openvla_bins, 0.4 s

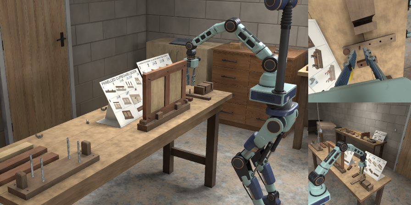R 269 -148 2975, 0 95 32, 83 18 -53, 28. Base. Camera 905, 0 -95 -32

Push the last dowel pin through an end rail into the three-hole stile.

128 141 132 128 128 128 53 128 128 128
